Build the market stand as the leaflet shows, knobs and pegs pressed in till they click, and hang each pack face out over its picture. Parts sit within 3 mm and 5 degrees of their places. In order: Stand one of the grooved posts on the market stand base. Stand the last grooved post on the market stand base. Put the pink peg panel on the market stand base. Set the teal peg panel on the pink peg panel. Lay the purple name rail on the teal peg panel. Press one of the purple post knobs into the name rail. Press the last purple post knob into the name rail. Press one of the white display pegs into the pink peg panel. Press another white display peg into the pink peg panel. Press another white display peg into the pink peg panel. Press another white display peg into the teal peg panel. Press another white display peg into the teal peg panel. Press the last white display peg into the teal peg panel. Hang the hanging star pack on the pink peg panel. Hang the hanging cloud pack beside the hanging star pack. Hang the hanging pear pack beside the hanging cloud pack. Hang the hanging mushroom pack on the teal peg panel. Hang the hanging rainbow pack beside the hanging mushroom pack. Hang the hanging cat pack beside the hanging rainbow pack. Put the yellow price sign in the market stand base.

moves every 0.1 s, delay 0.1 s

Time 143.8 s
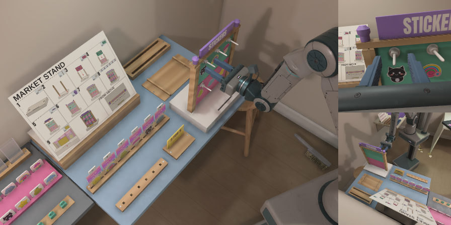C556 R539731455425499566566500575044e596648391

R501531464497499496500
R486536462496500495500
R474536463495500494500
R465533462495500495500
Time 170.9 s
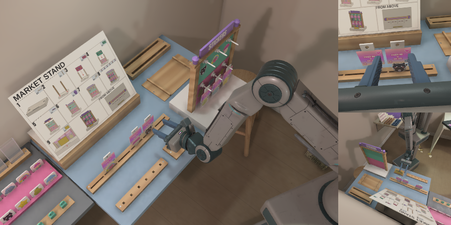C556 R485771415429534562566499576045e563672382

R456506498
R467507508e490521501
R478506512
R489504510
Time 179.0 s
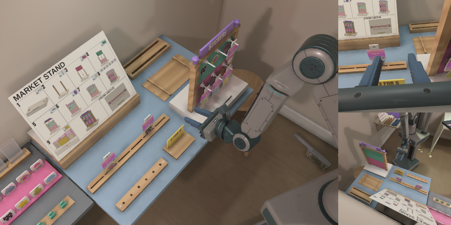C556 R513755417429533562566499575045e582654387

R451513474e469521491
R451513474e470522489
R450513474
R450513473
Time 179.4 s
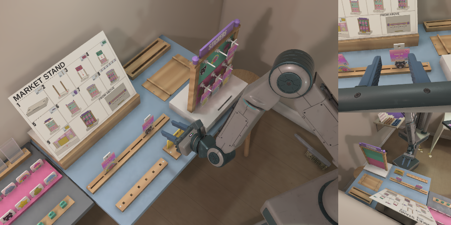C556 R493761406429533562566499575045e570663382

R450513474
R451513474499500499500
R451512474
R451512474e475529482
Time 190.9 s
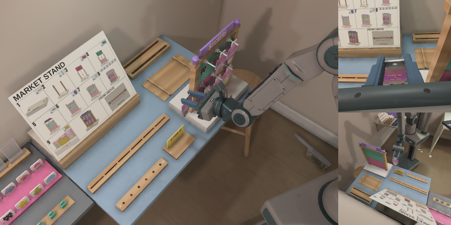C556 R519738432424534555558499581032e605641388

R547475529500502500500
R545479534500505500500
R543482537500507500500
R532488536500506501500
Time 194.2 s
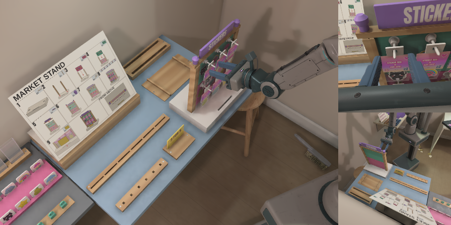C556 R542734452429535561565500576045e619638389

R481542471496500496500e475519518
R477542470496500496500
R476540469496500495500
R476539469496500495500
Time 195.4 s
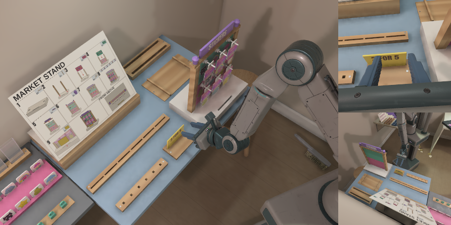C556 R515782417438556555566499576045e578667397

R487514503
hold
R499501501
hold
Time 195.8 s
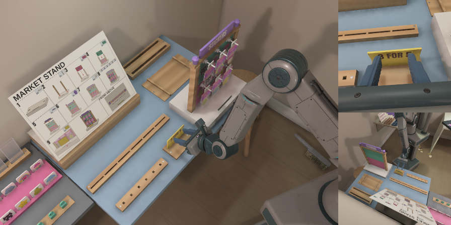C556 R510787417438557554566500576045e576671397

hold
hold
hold
R500500500500500500540
R500500500500500500540
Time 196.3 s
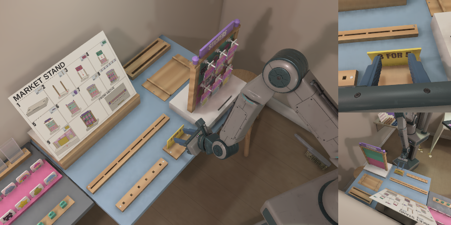C556 R510787417438557554566500576045e576671397

R500500500500500500540
R500500500500500500536
hold
hold
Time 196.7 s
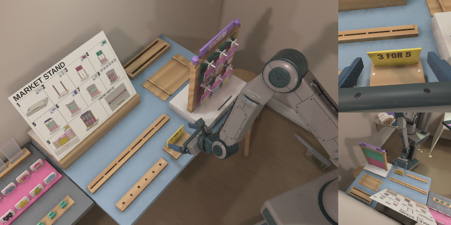C556 R510787417438557554566500576110e576671397

R497502503
R492507507
R488511511e497513506
R487512511e496515506
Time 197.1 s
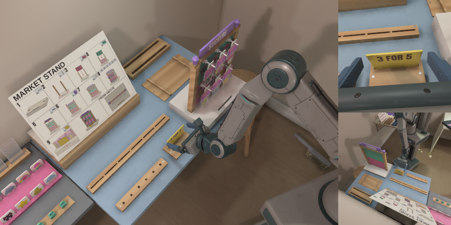C556 R507790420438557554566500576110e575674398

R490509509e497512505
R494504504
hold
hold
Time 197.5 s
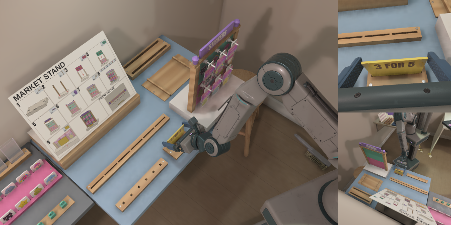C556 R504792422438557554566500576110e574677399

R501500500
R501500500500500500486
hold
hold
hold
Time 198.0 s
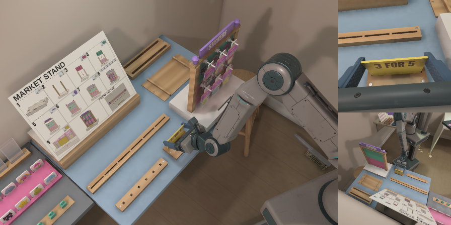C556 R505792422438557554566500575099e574677399

R500498500
R500488501500500500496
R503478502
R515470508
R528468516
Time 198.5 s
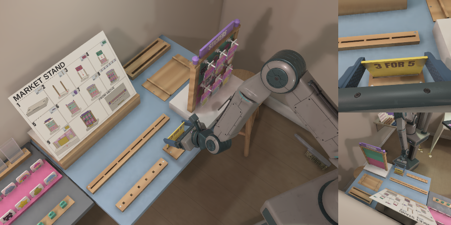C556 R507785423438557554566500576099e578670398

R540473523
R546480527
R549485529
R549487531
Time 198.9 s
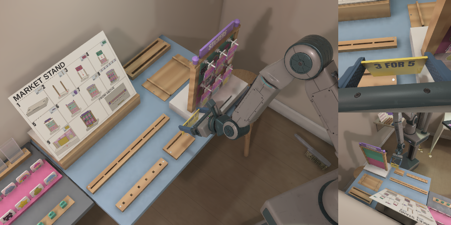C556 R524775433438557554565500576099e593660402

R548491534
R546494537e544495516
R544499539e543500517
R542502541e541505517
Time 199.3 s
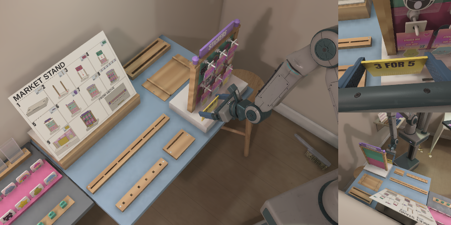C556 R543773448438557554565500576099e610657408

R539508541e537510518
R534511538e533514518
R524516527e522517516
R514518515e511518513
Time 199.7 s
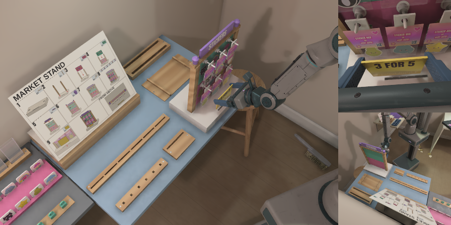C556 R557777462438557554565500576099e623662415

R505514506e502512508
Re500506504
hold
hold
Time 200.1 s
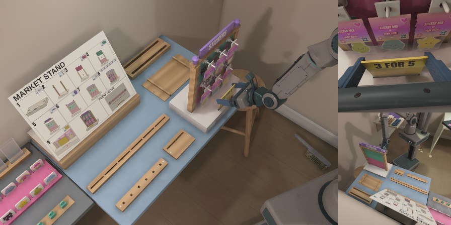C556 R558781464438557554565500576099e624665417

hold
R500502499
R500504499
R500506499
R499508500
R499511500
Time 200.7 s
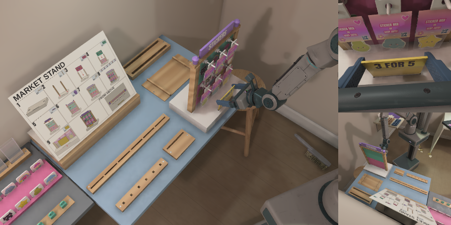C556 R558782463438557554565500576099e624667418

R500515500
R500516500
R500516500
R500512500
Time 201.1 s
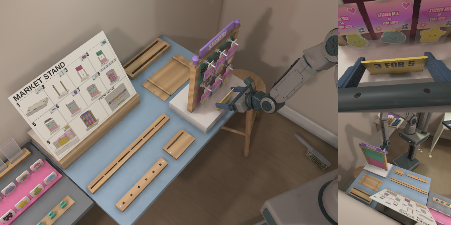C556 R558788464438557554565500576099e622673421

R500509500
hold
hold
hold
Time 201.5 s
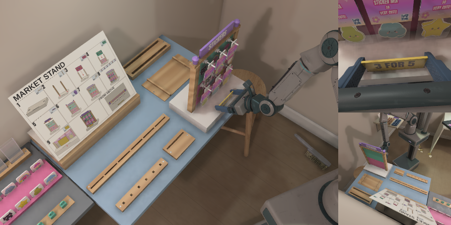C556 R558791463438557554565500576099e622675422

hold
R500500500501500500511
hold
R500500500500500500500
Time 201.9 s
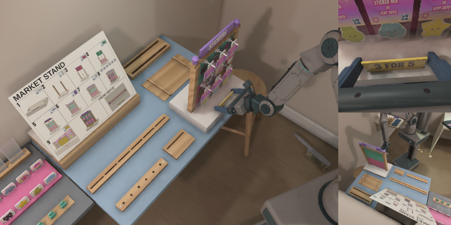C556 R558791464438556555565499576110e622675422

hold
R503497497
R509492492
R516484487499500498500
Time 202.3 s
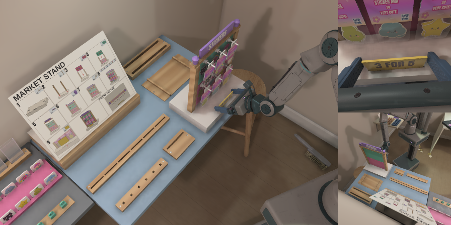C556 R559790462438557554565499576110e623673421

R521478483497500496500
R521475482494500493500
R518476484491500489500
R515477487488500487500
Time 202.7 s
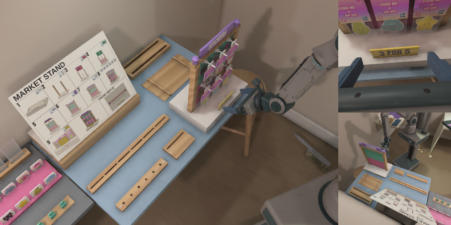C556 R567781456444566550565499576110e626659412

R514478488488500486500
R515478488488500486500
R515477487488500486500
R515477488488500486500
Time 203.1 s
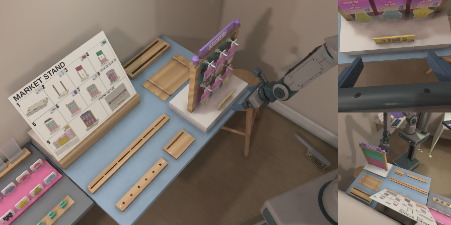C556 R573772450458583537565499576110e627645400

R515479488489500487500
R512482490490500489500
R509486492492500491500
R506491495495500494500
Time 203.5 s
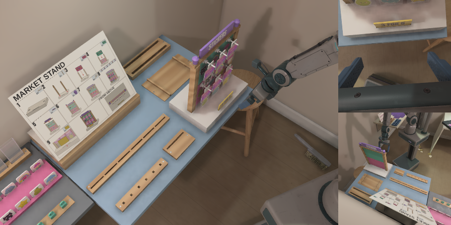C556 R578764446471593525565500576110e629639393

hold
hold
R500500500
hold
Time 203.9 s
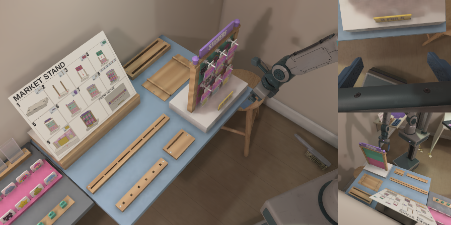C556 R578763446474594523565500576110e629638392

hold
hold
hold
hold
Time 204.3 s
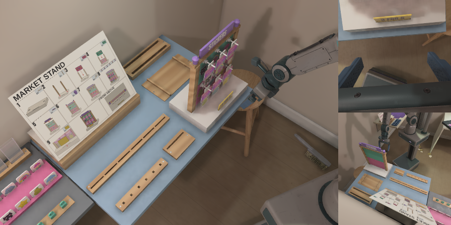C556 R578763446473594523565500576110e629638392

hold
hold
hold
hold
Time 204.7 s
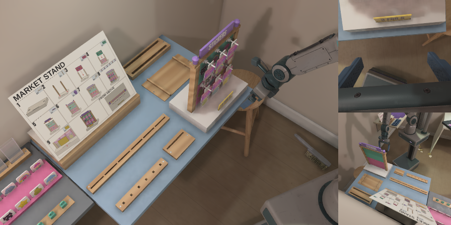C556 R578763446473594523565500576110e629638392

done
